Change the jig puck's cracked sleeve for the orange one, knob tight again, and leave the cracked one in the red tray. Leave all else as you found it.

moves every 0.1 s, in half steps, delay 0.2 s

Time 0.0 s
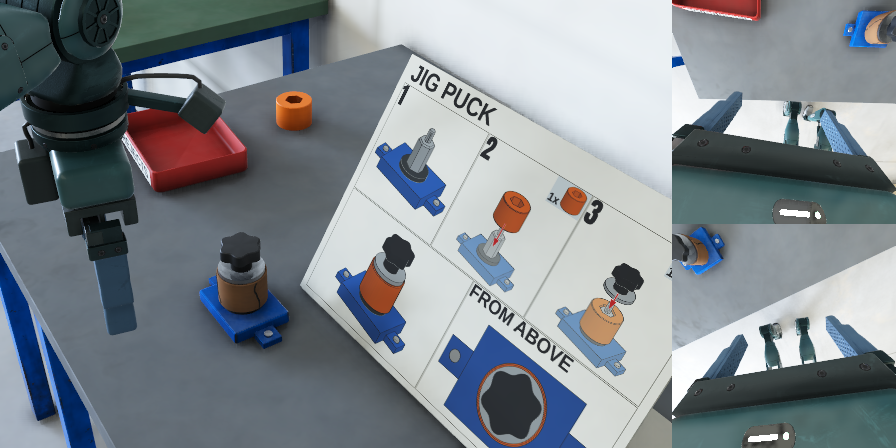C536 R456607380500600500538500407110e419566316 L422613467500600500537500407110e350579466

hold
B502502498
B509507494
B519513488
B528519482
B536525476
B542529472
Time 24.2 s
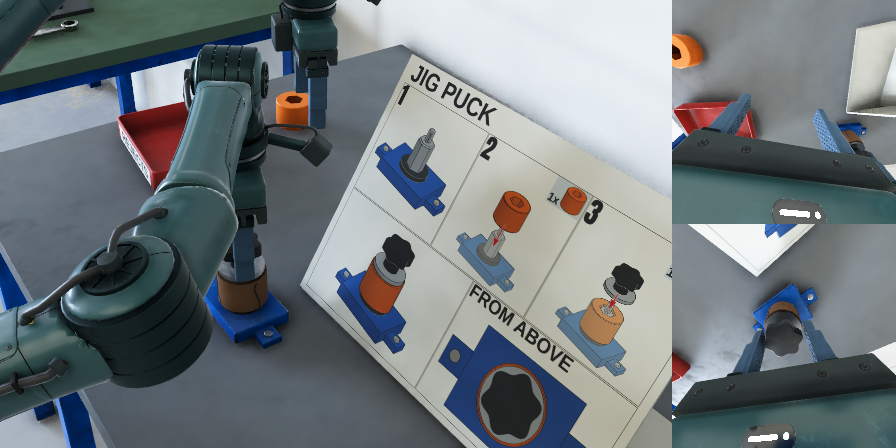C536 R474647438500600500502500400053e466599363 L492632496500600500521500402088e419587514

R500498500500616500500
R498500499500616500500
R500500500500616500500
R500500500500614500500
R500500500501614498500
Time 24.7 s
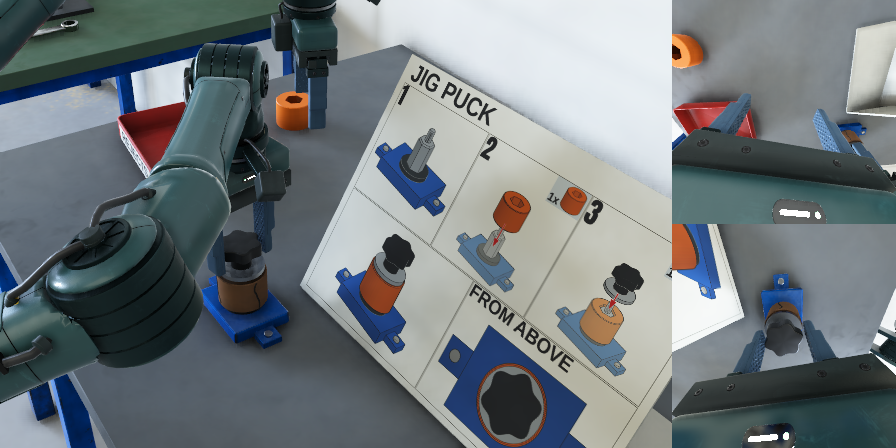C536 R474647438500600499414499448053e464594363 L492632496500600500521500402088e419587514

R500500500500616500500
R500500500500616500500e487474502
R500500500500616500500
R500498500500614500500
R500498500500614500500
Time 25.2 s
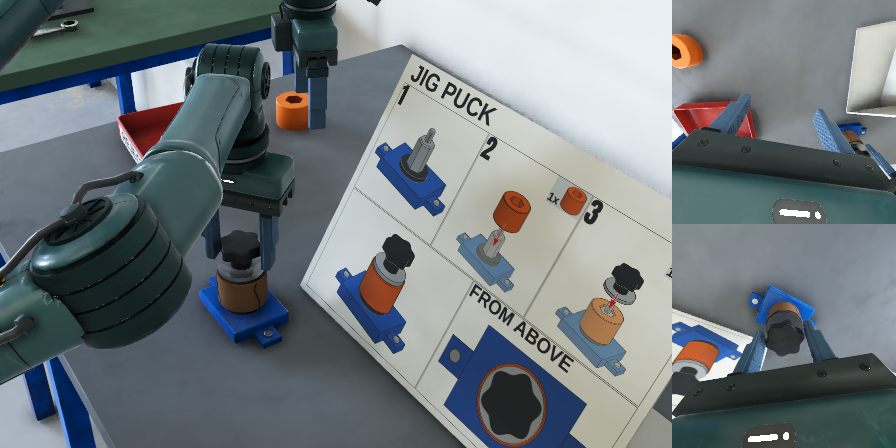C536 R474647438499600500412500548053e461589364 L492632496500600500521500402088e419587514

R500500500500616500500
R500500500500616500500
R500500500500614500500
R499500502500614500500e479470510
R500500500500616500500
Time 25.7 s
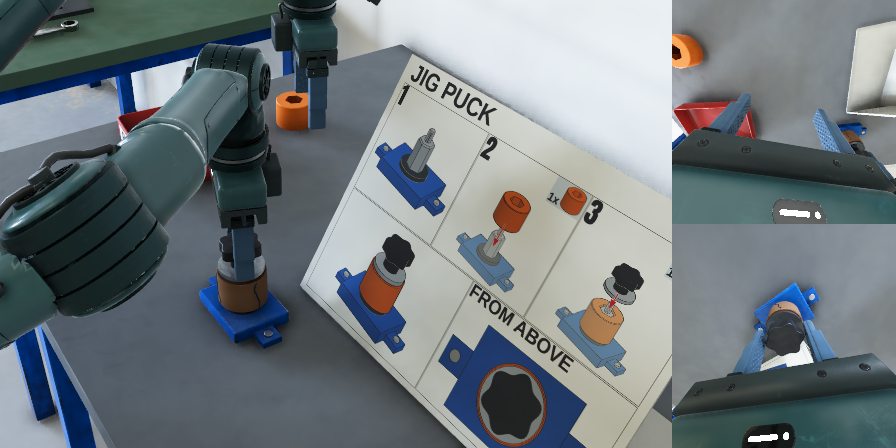C536 R474647438499600500508500600053e458583364 L492632496500600500521500402088e419587514

R500498500500616500500
R500500500500614500500
R500500500500606500460
R500500500500566500460
R500500500500518500460
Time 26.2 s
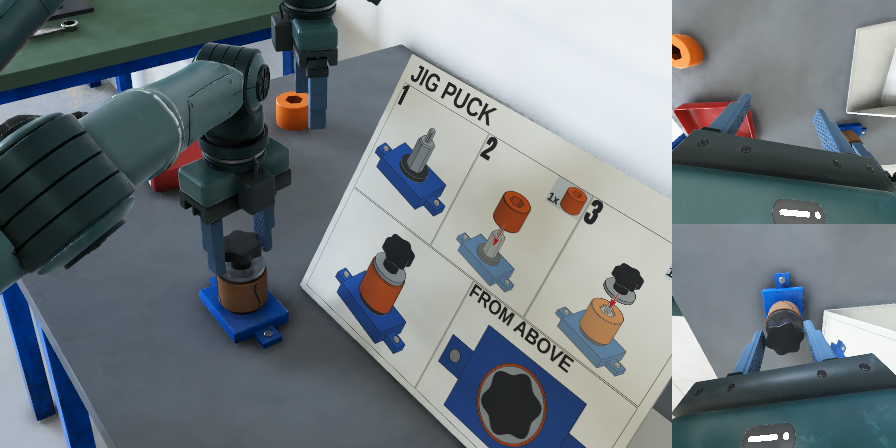C536 R474647438500600501585500553053e452576367 L492632496500600500521500402088e419587514

R500500500500474500460
R500500500500444500490
R498500499500416500490
R498500499500396500490
R498500499500386500500
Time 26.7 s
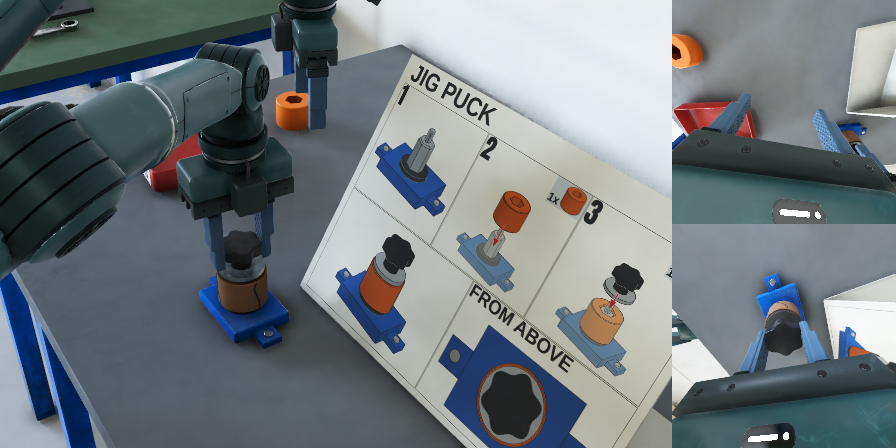C536 R474647438500600501580499559042e454578366 L492632496500600500521500402088e419587514

R498500499500384500500
R498500499500384500500
R498500499500384500500
R499500497498384499500e511520498
R499500497498384499500
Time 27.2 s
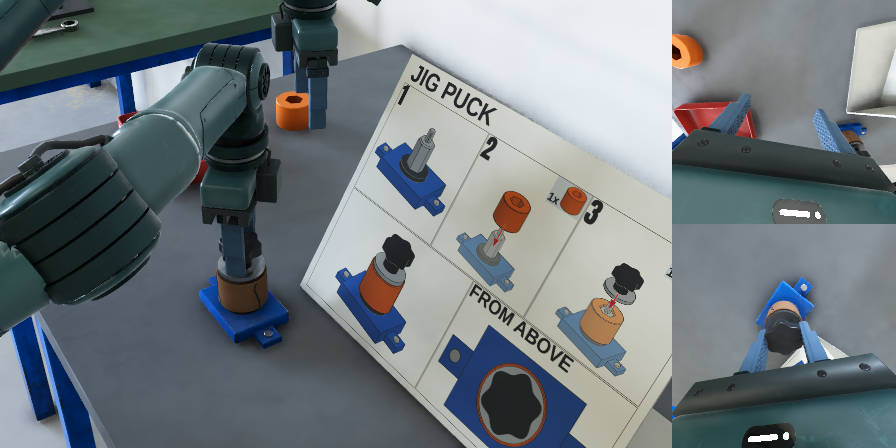C536 R474647438500600501491499600042e459585364 L492632496500600500521500402088e419587514

R499500497500384500500
R499500497500384500500
R499502497500384500500
R499502497498384499500
R499502497498384499500
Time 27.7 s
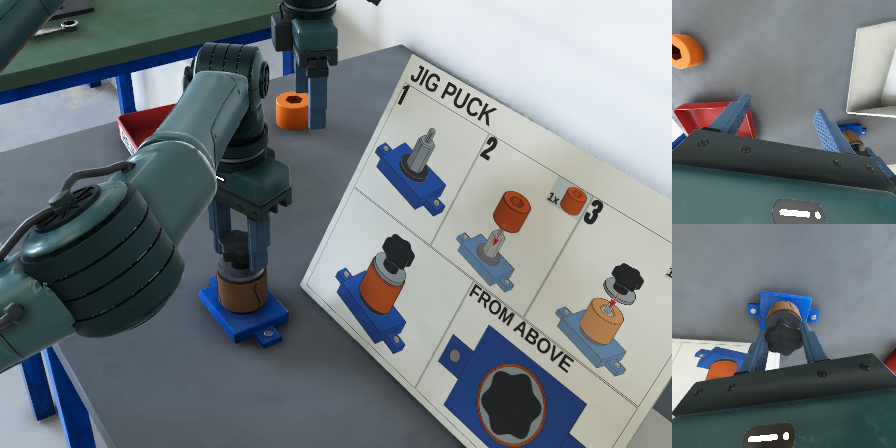C536 R474647438500600500405500532042e463591363 L492632496500600500521500402088e419587514

R499502497498384499500
R499502497500384500500e506514500
R499502497500384500500
R499502497500384500500
R499502497500384500500
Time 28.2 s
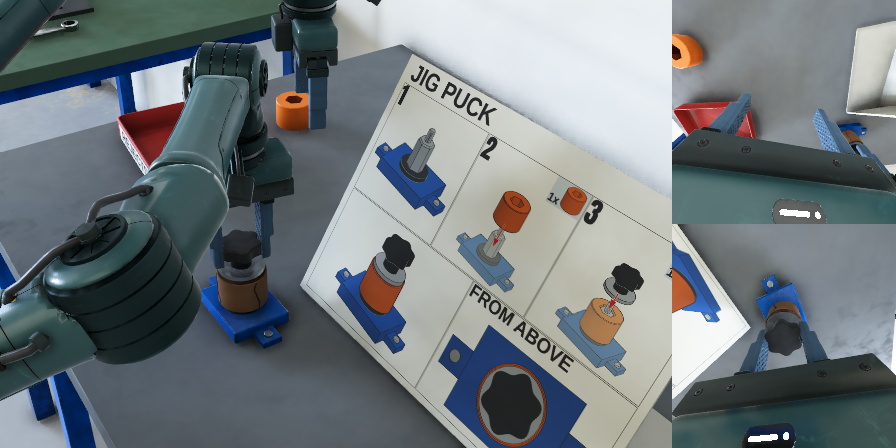C536 R474647438500600500418500442042e464595363 L492632496500600500521500402088e419587514

R499502497499384502500
R499502497497386501500
R499502497498386499500
R499502497500384500500
R499502497498384499500
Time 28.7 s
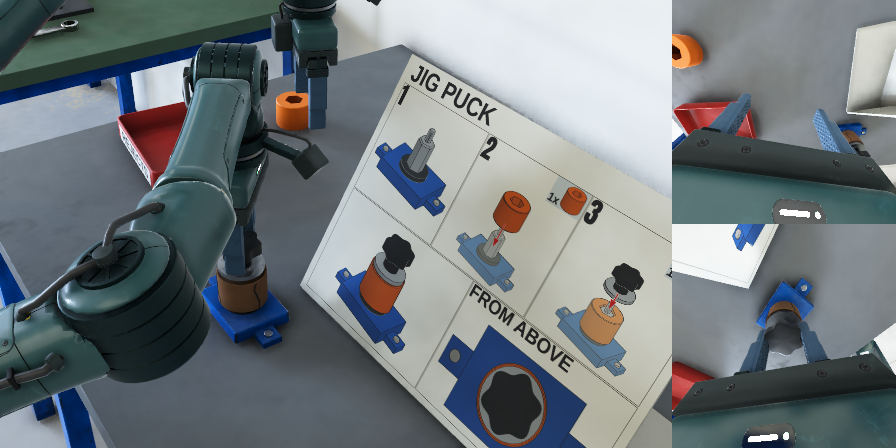C536 R474647438500600500508500400042e466600363 L492632496500600500521500402088e419587514

R499502497498392499500
R499502497498430499500
R499502497498472499500
hold
hold
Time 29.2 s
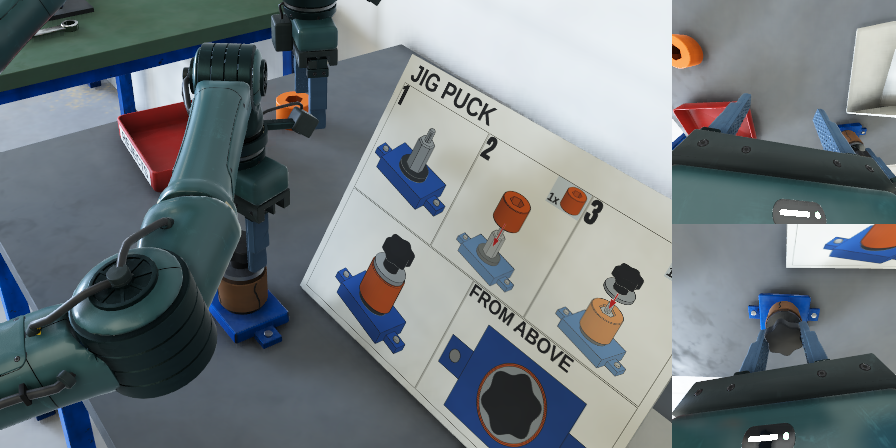C536 R474647438500600501579500439041e467603363 L492632496500600500521500402088e419587514

R500500500500500500500
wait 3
R501502498500504500512
R499502497500512500500
R499502497500532500500
R500500500498556499500
